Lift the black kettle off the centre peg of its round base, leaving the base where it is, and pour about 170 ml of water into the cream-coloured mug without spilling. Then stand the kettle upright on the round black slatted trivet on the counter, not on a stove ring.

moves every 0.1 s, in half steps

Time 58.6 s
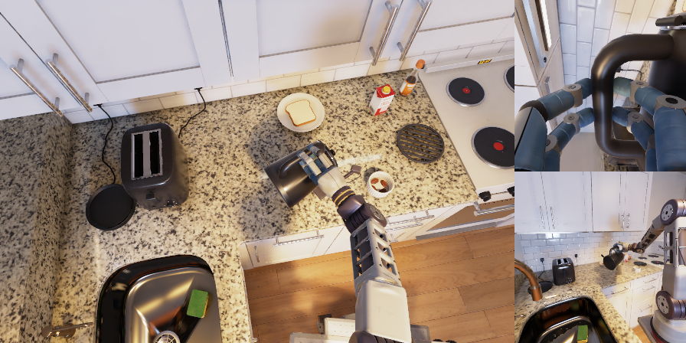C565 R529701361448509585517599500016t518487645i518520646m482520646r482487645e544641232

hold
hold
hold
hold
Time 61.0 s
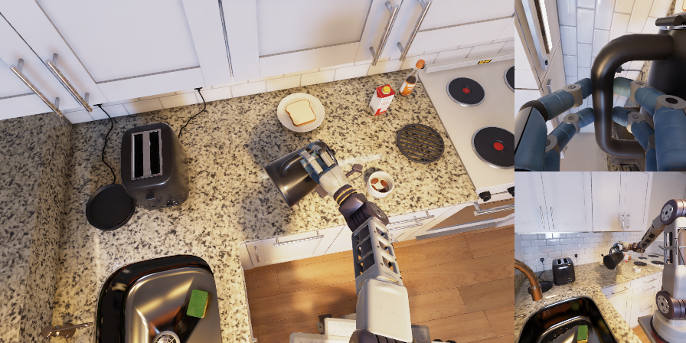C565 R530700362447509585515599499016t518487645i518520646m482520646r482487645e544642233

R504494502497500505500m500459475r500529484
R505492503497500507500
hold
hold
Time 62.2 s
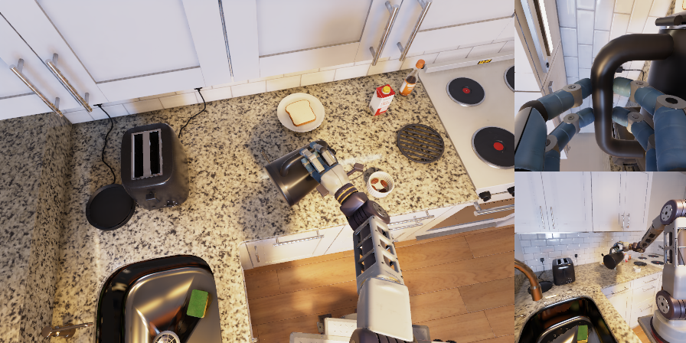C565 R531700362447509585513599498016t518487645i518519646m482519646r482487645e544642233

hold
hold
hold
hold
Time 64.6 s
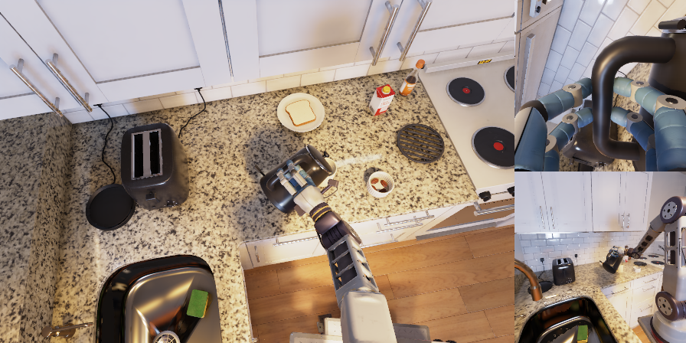C565 R516709354450509586549585519017t519487645i518520646m482518646r482486645e540641229

hold
hold
R501486498504500497500
R501472498504502495500
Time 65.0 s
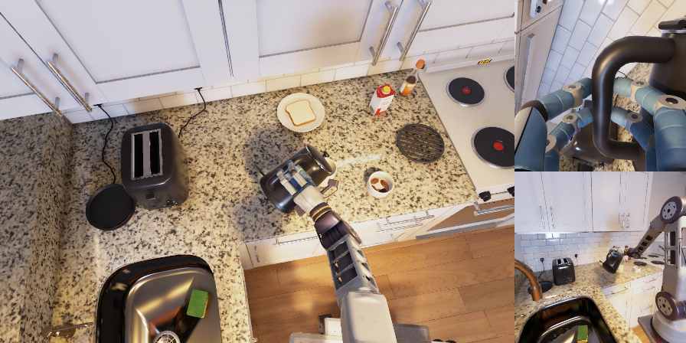C565 R516709354450509586549585519017t519487645i518520646m482518646r482486645e540641228

R505450503506502492500
R514434507509500486500
R534426512510502483500
R552428520510504483500
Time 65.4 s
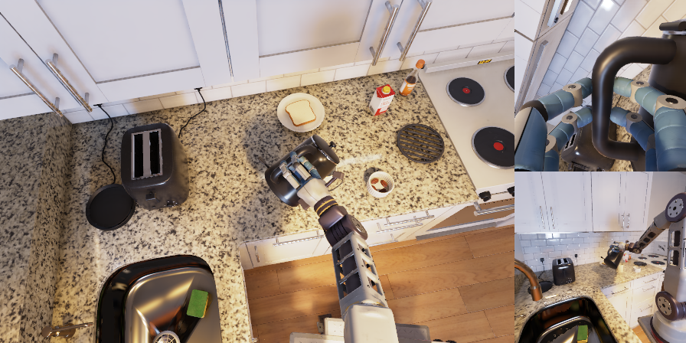C565 R519697355452509587557579523017t519487645i518520646m482517645r482485646e540640221

R569440528509504485500
R578454532509504486500
R583466535506504487500i499461478m499460475r499533482
R586474534505506489500
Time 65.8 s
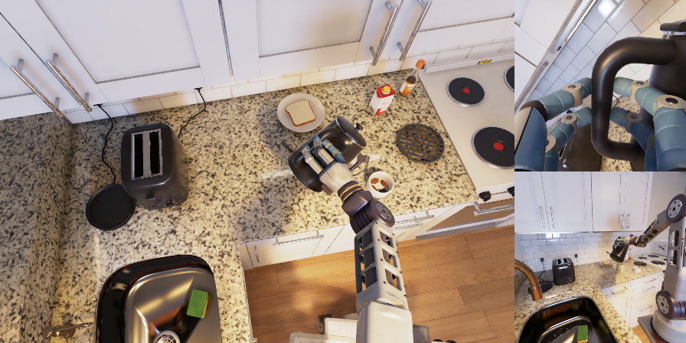C565 R536687362455509589565572525017t519487645i518520646m482517645r482485646e542640224

R588482534506506492500
R587488536506506492500
R587492536506506492500
R588494534506506492500
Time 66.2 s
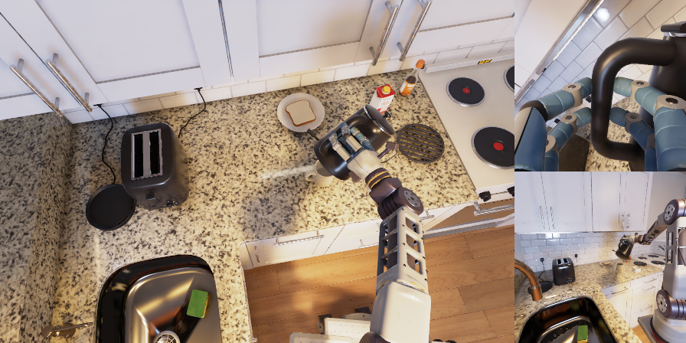C565 R555684370459509591569568525017t519487645i518520646m482517645r482484646e547642232

R590496535503506493500
R588498534503506493500r499534481
R587500536503504493500
R587502536503504493500
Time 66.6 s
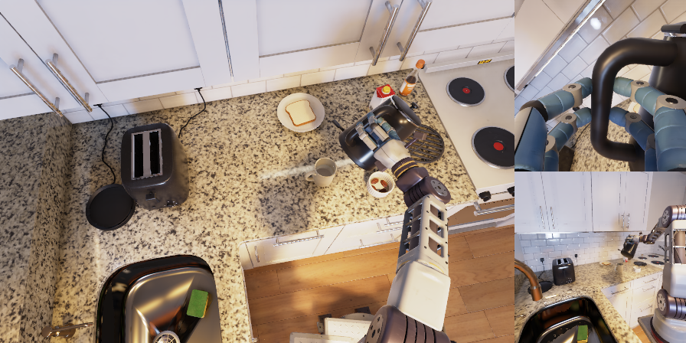C565 R574685377462509592572565523017t519487645i518520646m482516645r482484646e555645242

R588502534504506495500
R588502534505506494500m499462476r499535481
R587504536503506493500
R587506536503506495500
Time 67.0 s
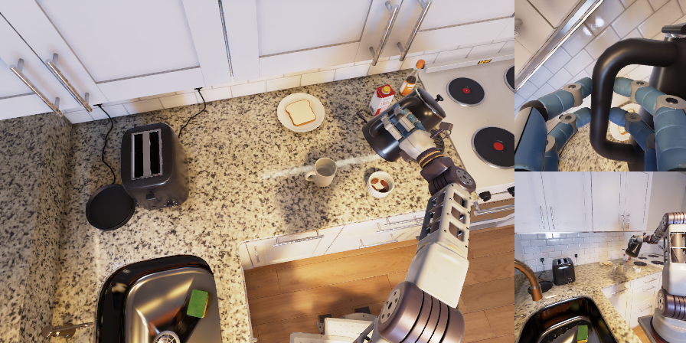C565 R593687385466509594575563521017t519487645i518520646m482516645r482484646e565651252

R588506534503506495500
R588508534503506493500
R588508534505506494500
R585510535504506495500
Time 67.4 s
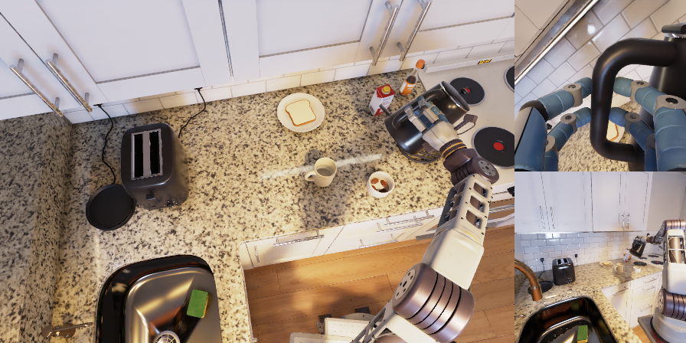C565 R613689393470508595577561519017t519487645i518520646m482516645r482484646e576660261

R585512535503506495500
R586514534503506493500
R586518534
R583520535503506495500
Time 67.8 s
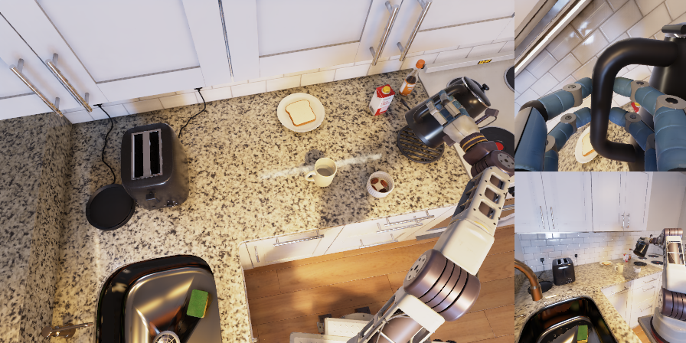C565 R632694401473508596578560517017t519487645i518520646m482516645r482484646e588673270

R578522532503506495500
R569522528503506493500
R560528523503504493500
R548532520505504494500
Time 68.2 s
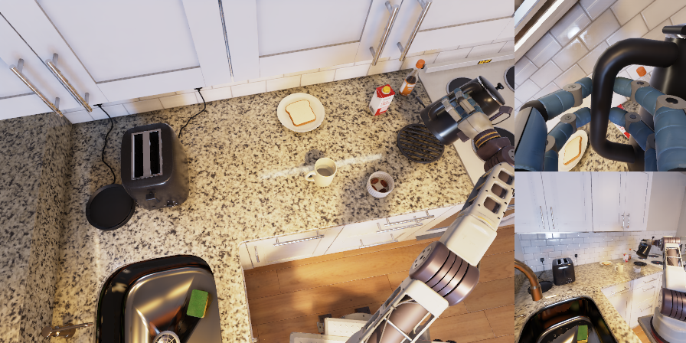C565 R647701407476509597580558515017t519487645i518520646m482516645r482484646e598688277

R535536514505504494500
R520536509503502493500m500462477r500536480
R512536503502500492500
R504534502504500491500
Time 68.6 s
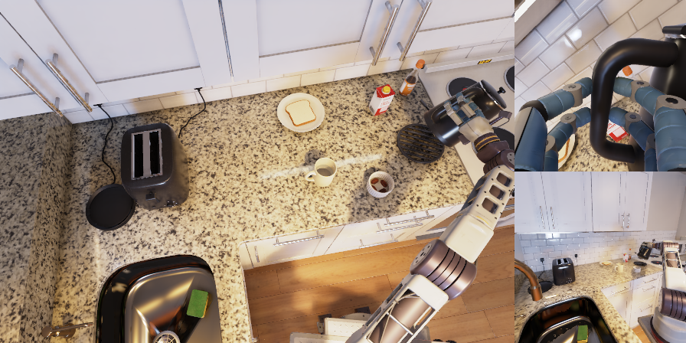C565 R653710409478508597582556514017t519487645i518520646m482516645r482484646e602696280

R498532499504502491500
R494528499502502490500
R488522497502500490500
R483522494503500488500
